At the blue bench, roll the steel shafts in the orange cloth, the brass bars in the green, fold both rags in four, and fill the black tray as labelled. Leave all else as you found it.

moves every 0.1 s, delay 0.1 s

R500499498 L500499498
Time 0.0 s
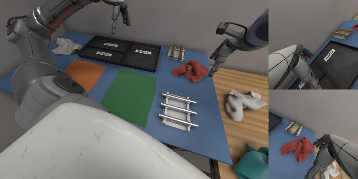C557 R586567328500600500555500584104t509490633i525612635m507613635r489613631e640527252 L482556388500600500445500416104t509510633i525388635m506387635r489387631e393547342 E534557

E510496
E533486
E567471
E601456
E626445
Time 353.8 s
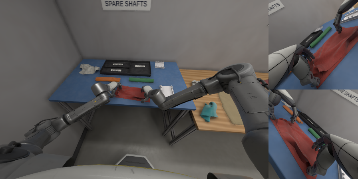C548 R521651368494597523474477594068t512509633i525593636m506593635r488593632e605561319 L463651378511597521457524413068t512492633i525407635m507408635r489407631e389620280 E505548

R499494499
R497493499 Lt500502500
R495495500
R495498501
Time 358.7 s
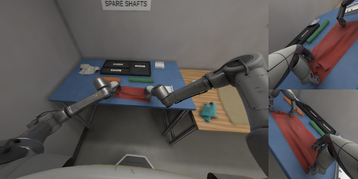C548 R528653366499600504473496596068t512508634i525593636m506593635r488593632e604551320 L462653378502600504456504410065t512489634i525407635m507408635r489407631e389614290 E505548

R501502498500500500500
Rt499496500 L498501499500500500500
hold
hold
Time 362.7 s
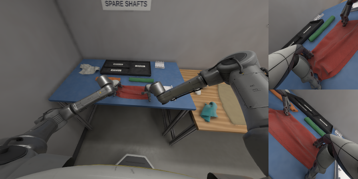C548 R528653371500600501488499599101t509493634i525610635m506610636r489610632e600551323 L463654382500600501465501406099t509507634i525392636m507392635r489390631e394615294 E505548

R502493498499500500500i500499500e499492501 L500492499499501500500i500497498m499495500
R503486498500498500500e502486499 L499485499500502500500i500497499m500498500
R505479497501495500500m501501499e508483496 L496479498501505500500i500497499m500502500
R507475497502492501500m501504499e513481493 L493475498502508499500
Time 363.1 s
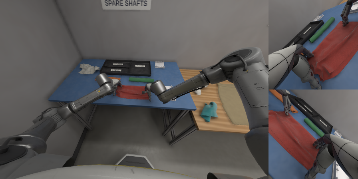C548 R529648370500600501485499599098t509493634i525609635m506605636r489610632e602545321 L462649382500600501462501407101t509507634i524393636m506388635r489390631e392612294 E505548

R510475497503488501500m501505499 L491474499502512498500
R512475498503486501500 L489474500503514498500
R513478497503486501500 L489477500503514498500
R511481498503487501500 L489480500503513498500
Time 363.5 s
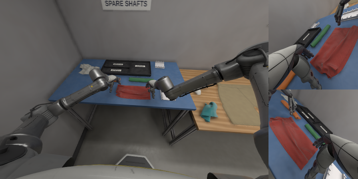C548 R533640370499600505469495595100t509493634i525609635m507609635r489610632e608540318 L459640382503600504448505415099t509507634i524393637m506390635r489390631e386606294 E505548

R509485498503490501500 L492484500502510498500
R506490499502493501500 L495489499501507499500
R504494499501496501500 L497494499501504499500
hold
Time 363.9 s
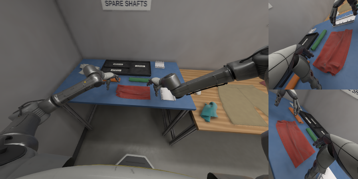C548 R536634370497600508457491590100t509493634i525609635m507609635r489610632e616536313 L456634382505600507437509423099t509507634i524393637m506390635r489390631e379599294 E505548

hold
hold
R498499498500499500500t501504500i500496500m500496500r500498500 L502499499500501500500t500498500i501497499m501503500r500504500
R496500498500497500500t501507500i500493500m500493500r500494500 L505500500500503500500t501494500i501501499m501507500r500507500
R492500498499493500500t502510500i500490500m500490500r500491500 L509500502500506501500t501491500i500504499m500510500r500510500
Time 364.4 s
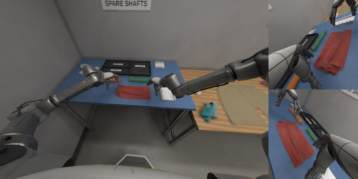C548 R536634370496600508456491589098t509494634i525608635m507609635r489610632e616536312 L456634382506600507437509423098t509507634i524394637m506390635r489391631e379599294 E505548

R489501498499490500500t502510500i500490500m500490500r500490500 L513501504500509501500t502490500i500504499m500511500r500511500
R485501498500488499500t502510500i500490500m500489500r500490500 L516501505499511501500t502490500i500503498m500511500r500511500
R483502497500487499500t502510500i500490500m500489500r500490500 L517501506499512501500t502490500i500504499m500510500r500511500
R482501497499486500500t502511500i500490500m500489500r500489500 L518500506500513501500t502490500i500507499m500510500r500510500
